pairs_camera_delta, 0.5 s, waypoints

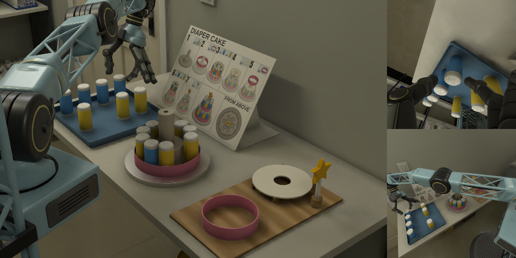R -262 -201 1933, -30 94 19, 89 34 -31, 56, tips 0 -41 176, 30 122 159, 0 38 178, -30 124 157. Base. Camera 839, 0 -88 -47

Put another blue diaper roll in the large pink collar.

position x=+0 y=+8 z=+5 rotation rx=+0.1 ry=+0.0 rz=+0.0 grip=-26 thumb thumb_x=+0 thumb_y=+15 thumb_z=-2 index index_x=+0 index_y=+2 index_z=-2 middle middle_x=+0 middle_y=-17 middle_z=-2 ring ring_x=+0 ring_y=-1 ring_z=+1 | base forward=+0 left=+0 turn_left=+0.0
